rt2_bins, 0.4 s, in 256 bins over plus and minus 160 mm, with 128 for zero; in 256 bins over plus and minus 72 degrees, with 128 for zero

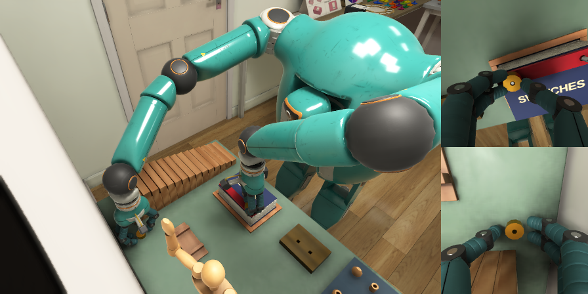R 614 -150 777, 1 -2 -100, 100 0 1, 34, tips 0 -26 146, 12 25 147, -12 25 147. L 340 -1 835, -1 0 -100, -36 -93 0, 16, tips 0 16 145, 12 -17 147, -12 -16 146. Base. Camera 678 306 1472, -45 -58 -68, -78 62 -1

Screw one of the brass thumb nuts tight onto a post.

0 128 128 128 128 128 128 184 128 128 128 128 128 128 128 128 128 127 129 128 128 128 50 254 128 125 126 128 131 126 128 131 127 128 128 128
